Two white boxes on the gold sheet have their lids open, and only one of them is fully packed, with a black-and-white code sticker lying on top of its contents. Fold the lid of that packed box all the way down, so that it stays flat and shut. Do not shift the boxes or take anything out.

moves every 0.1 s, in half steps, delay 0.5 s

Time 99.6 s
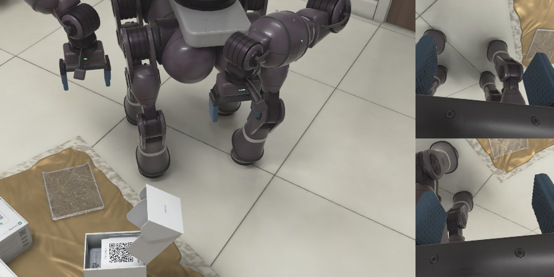C544 R439732535500600501403501475094e381634573 L532725503499600500403499475094e592686567

hold
R510500490498500496500 L512494490
R524502472498500490500 L530484474
R536504456496500484500 L546476458
R542506450494500482500 L554472452
R546504448494500480500 L560468446
R548504446496502478500 L566468442
R548506442496502478500 L568466438
R550504442494502478500 L570464438
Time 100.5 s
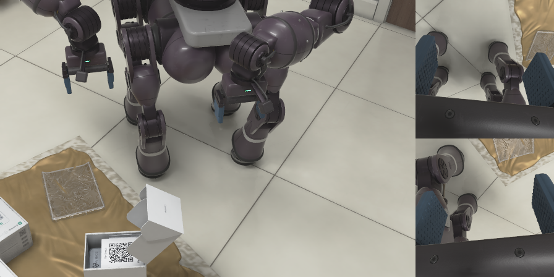C544 R443732531505600500403505475094e381636572 L536723500500600500403499475094e593686565

R548504442494502478500 L572462436e540474454
R548504442494502478500 L572462434
R548506442494502478500 L572464436
R546506444494504478500 L568464440
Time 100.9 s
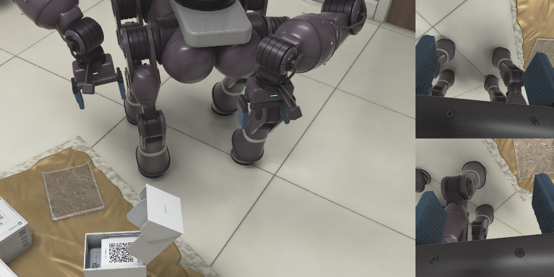C544 R453733519520598496405519475094e383641566 L549716488499600500403499475094e600683559

R544504446494504480500 L566466442
R542504448496502482500 L562468444
R538504452496502482500 L554472450
R532504458496504484500 L548474456
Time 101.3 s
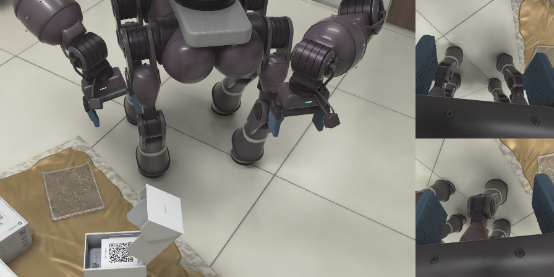C544 R464734507536593491409533476094e387648559 L565708474499600500403499475094e608678549

R522502472498502490500 L534482470
R510500488498500496500
hold
L500498500
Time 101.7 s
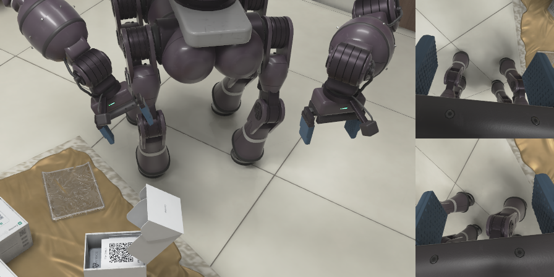C544 R473736495549586487414545476094e392654552 L579701461499600500403499475094e613672541

hold
L500500500
R500504502 L500504502
R498518506502500500500e500510498 L500522504502500500500e496522504
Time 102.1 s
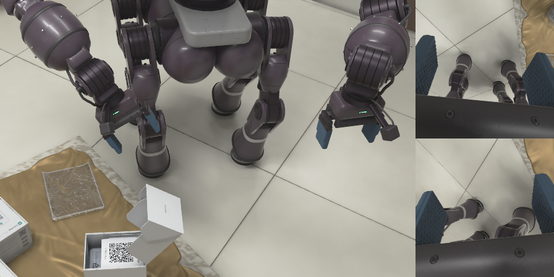C544 R477736490554583485417550476094e395656548 L584698456499600500403499475094e616668536

R498538512504500500500e498526498 L498546508504500502500e490552504
R498552510504500500500e498538498 L498562506e488572504
R500550500e500542496 L500552500e488572500
R500542494e500540494 L500538496e488564496
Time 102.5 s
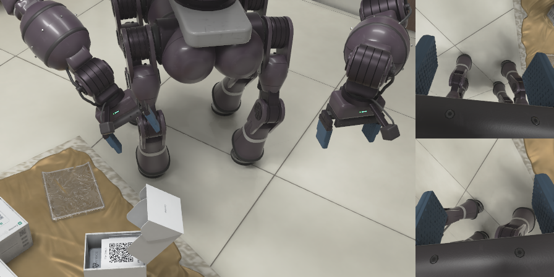C544 R477736490554583485417550476094e394656548 L585698456500600499403499475094e616668536

R502536492498500500500e500538494 L500530496498500498500e490560494
R504520488496500500500e496532494 L502514492e490552490
R504502488 L504494492496500498500e490528492
hold
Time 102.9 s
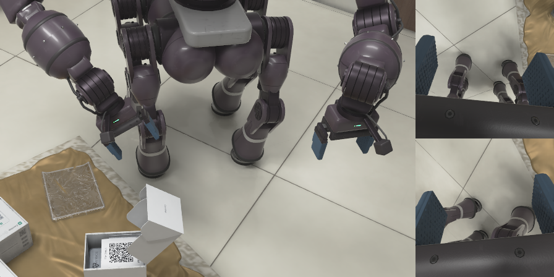C544 R476745493554583487417551478094e395661548 L584709458498600502403499475094e614677537

hold
hold
hold
R510498468498502498500
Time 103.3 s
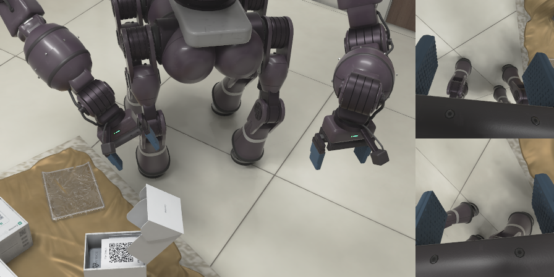C544 R477752491554583486417550477094e394669547 L584714457499600501403499475094e612691536

R520496432496504498500
R530500412494504500500
R536504414494504500500
R544518426
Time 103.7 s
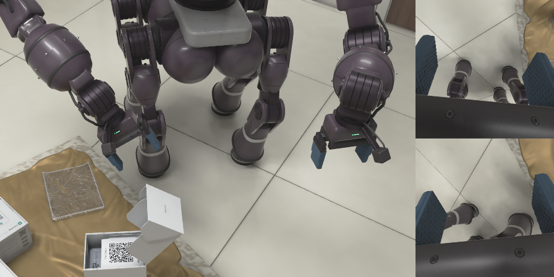C544 R477751490554583486417550477094e394670546 L585713456500600499403500475094e611691536

R550534442498502500500
R556538468498502502500 L500500500
R558530488498500508500
R552508502498500518500
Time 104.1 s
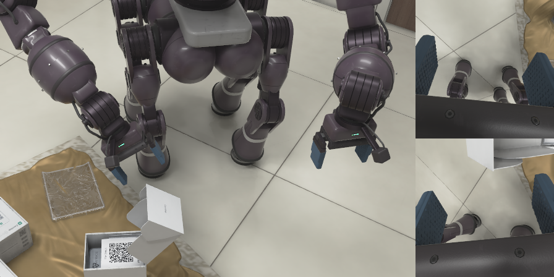C544 R482751476554582481417550477094e398674540 L585713456500600499403500475094e611691536

R546486504498500528500
R544478506498500534500
R544480504496502536500
R544486504496502538500
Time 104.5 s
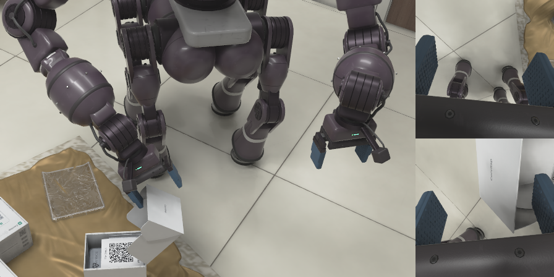C544 R493757466553582479416549477094e410683531 L585713456500600499403500475094e611691536

R544492504496500538500
R538498504496500538500
R532502504496500538500
R532498504496500536500
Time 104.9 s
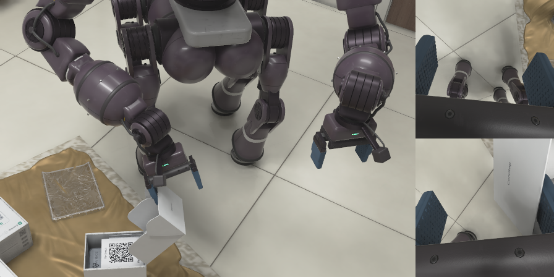C544 R504755467535591478408530476094e420690530 L585713456500600499403500475094e611691536

R534490504496502536500
R542474508498504534500
R552464510498504530500e572506468
R554492514496508526500e578506476
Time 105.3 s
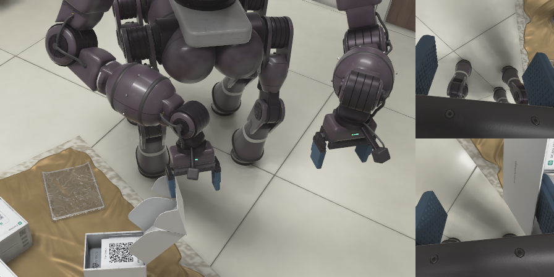C544 R512753468508596475403502476094e434696526 L585713456500600499403500475094e611691536

R548534518494510526500
R526572516496510522500
R502592508496508516500
R480600506496506512500
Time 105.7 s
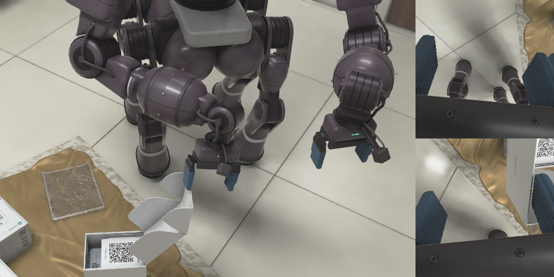C544 R521749469483594472406476477094e448699520 L585713456500600499403500475094e611691536

R474596506496504510500 L500500500
R470588502498504508500
R470578502498504506500e518498496
R470562500498502504500
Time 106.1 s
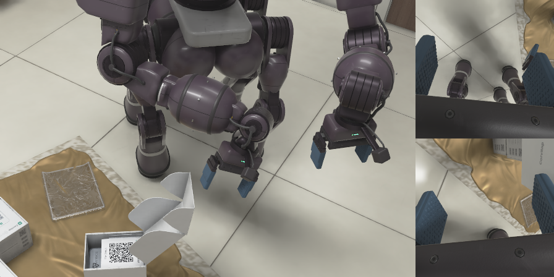C544 R528758472465589470410459485094e464700518 L585713456500600499403500475094e611691536

R474548502
R486524500500500500500
R496508500
hold
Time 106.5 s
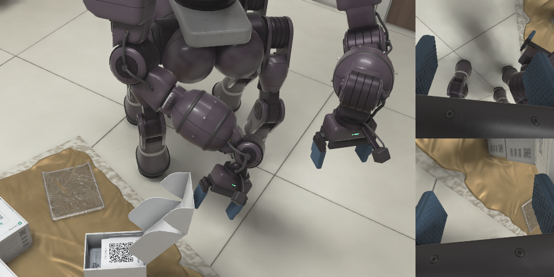C544 R523778472457585469413452489094e471701520 L585713456500600499403500475094e611691536

hold
R482482498500500498500
R462466498502498496500
R446458498504494492500
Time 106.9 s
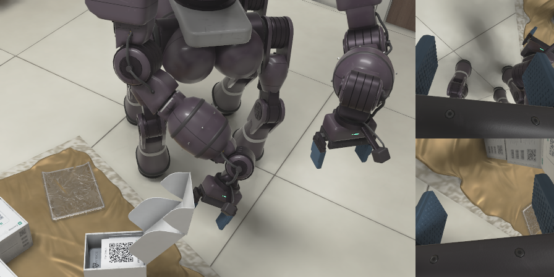C544 R518787472455584469414450490094e473700519 L585713456500600499403500475094e611691536

R440458498504492488500
R428460496506490486500
R418466496506488484500e386478508
R412476496506488482500e386470508
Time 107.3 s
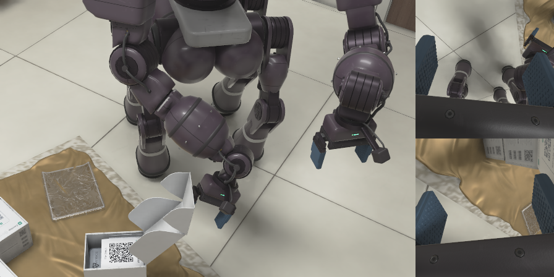C544 R516784472456584469413451490094e471701519 L585713456500600499403500475094e611691536

R410488496506488482500e394464510
R410502496506486482500
R412514496504486482500
R416530498504486482500
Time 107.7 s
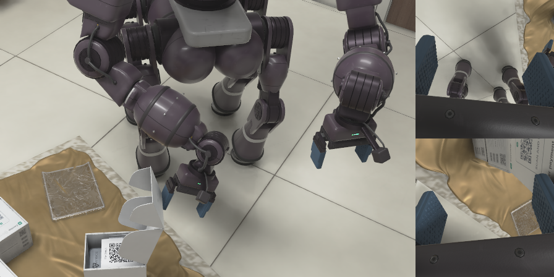C544 R502776472466589470410460482094e450700522 L585713456500600499403500475094e611691536

R420542498504486482500
R428554498504488482500
R440560500502488482500
R456560500502488484500
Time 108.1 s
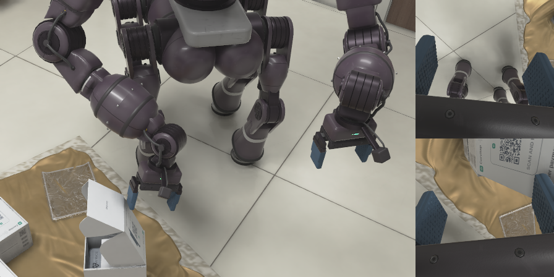C544 R483774471482594472408474472094e427692524 L585713456500600499403500475094e611691536

R466558502502490486500
R478552500500492490500e512502482
R486546502500494492500
R492536500500496492500
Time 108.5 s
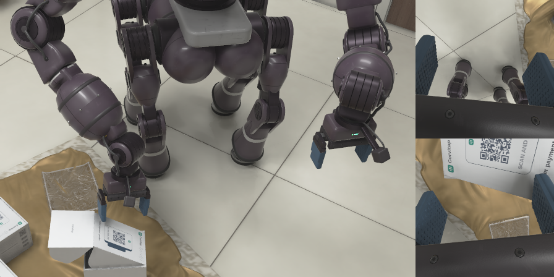C544 R467784470498596474408488463094e416686526 L585713456500600499403500475094e611691536

R496528502500496494500
R498516502
hold
hold
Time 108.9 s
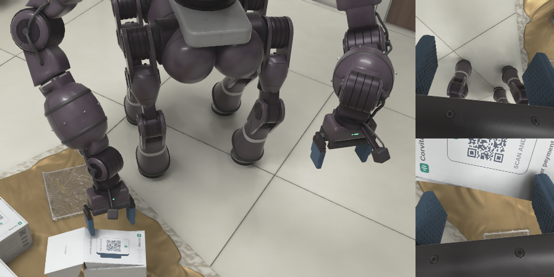C544 R460796471508596474410496456094e416686524 L585713456500600499403500475094e611691536

hold
R480498504
R460494508502498498500
R448502512
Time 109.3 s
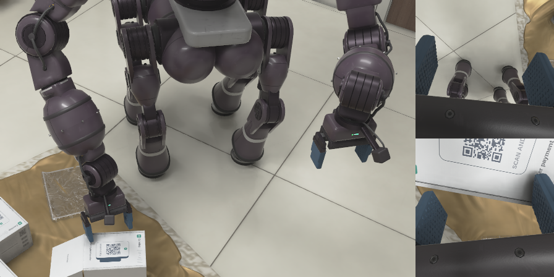C544 R459801471512596475411499454094e419687521 L585713456500600499403500475094e611691536

R452512510 L500500500
R458526512
R466530508
R484534506500498500500
R500534502
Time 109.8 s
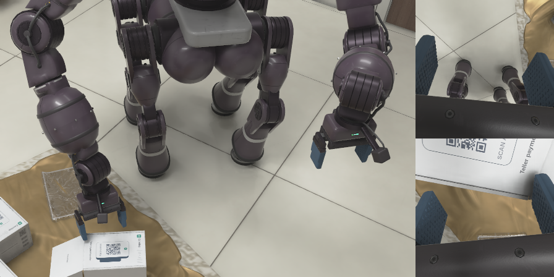C544 R454801472513596476411500454094e417685521 L585713456500600499403500475094e611691536

R518528502
R528520504
R532512504
R526504502
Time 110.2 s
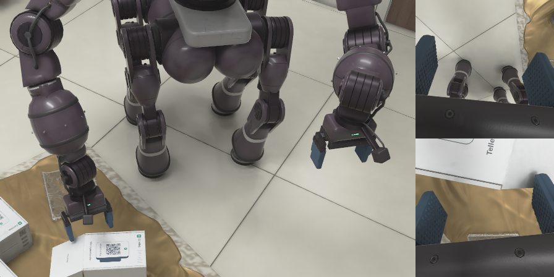C544 R445806474513596476412500453094e417685520 L585713456500600499403500475094e611691536

R514500500
hold
R502500500
hold
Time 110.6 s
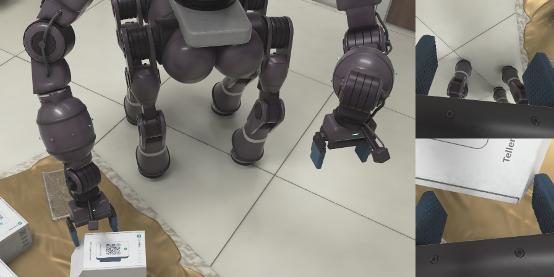C544 R449812475513596476412500453094e423688518 L585713456500600499403500475094e611691536

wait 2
R490500500
R480494500
R478464508502500500500
R484430518
R490414526502500500500
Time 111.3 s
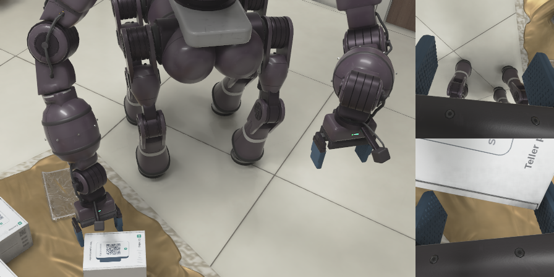C544 R452812475513596476412500453094e425690519 L585713456500600499403500475094e611691536

R498414532504500500500 L500500500
R502418538506498500500
R502422542506498500500e440448522
R504428546506500502500e448452520
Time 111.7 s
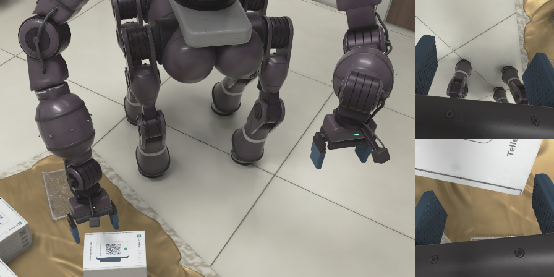C544 R449807476513596477412501453094e421687520 L585713456500600499403500475094e611691536

R506434546506500502500
R506442544
R504452538504498500500
R502472524
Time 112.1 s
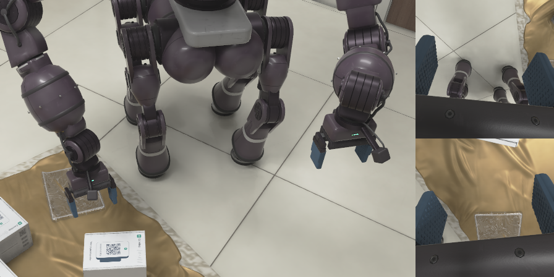C544 R448789483513597480412502453094e404677529 L585713456500600499403500475094e611691536

R502492508
hold
hold
hold
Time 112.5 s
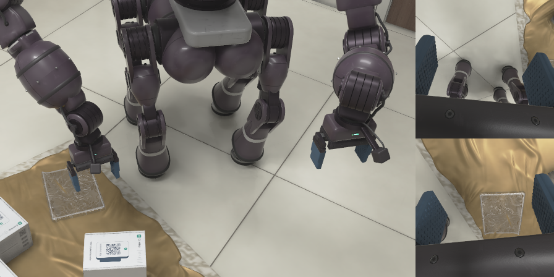C544 R449775493512598483412503453094e394668533 L585713456500600499403500475094e611692536

hold
hold
hold
hold
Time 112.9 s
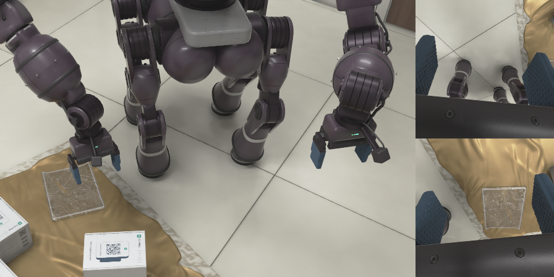C544 R449773495512598484412503452094e392665535 L585713456500600499403500475094e611692536

hold
hold
hold
hold
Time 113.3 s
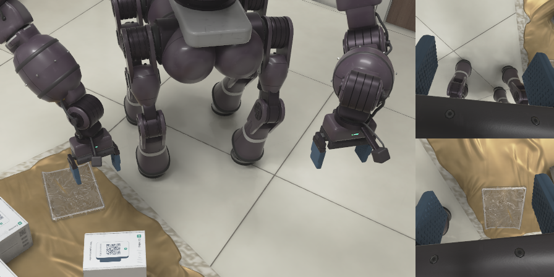C544 R449773495512598484412503452094e392665534 L585713456500600499403500475094e611692536

hold
